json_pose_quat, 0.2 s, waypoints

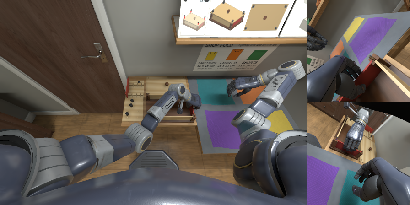R 469 -472 173, 0 -1 -100, 27 96 0, 15, tips 15 32 124, 21 62 125, 3 62 125, -13 62 122, -27 64 109. L 442 -255 66, 18 -12 -98, 18 98 -9, 20, tips 15 -29 125, 21 -64 125, 4 -64 125, -12 -65 122, -28 -67 109. Base. Head 0 60. Camera 100 -3 725, 50 0 -87, 0 -100 0
{"right": {"position": [0.469, -0.472, 0.173], "rotation": [0.002, 0.138, 0.990, -0.002], "gripper": 0.015, "thumb": [0.015, 0.032, 0.124], "index": [0.021, 0.062, 0.125], "middle": [0.003, 0.062, 0.125], "ring": [-0.013, 0.062, 0.122], "little": [-0.027, 0.064, 0.109]}, "left": {"position": [0.442, -0.255, 0.066], "rotation": [0.095, 0.087, 0.990, -0.054], "gripper": 0.020, "thumb": [0.015, -0.029, 0.125], "index": [0.021, -0.064, 0.125], "middle": [0.004, -0.064, 0.125], "ring": [-0.012, -0.065, 0.122], "little": [-0.028, -0.067, 0.109]}, "base": [0.000, 0.000, 0.000], "head": [0.002, 1.049]}

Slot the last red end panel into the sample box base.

{"right": {"ring": [-0.013, 0.061, 0.122]}, "left": {"position": [0.442, -0.255, 0.086]}, "base": [0.000, 0.000, 0.001], "head": [0.000, 1.048]}
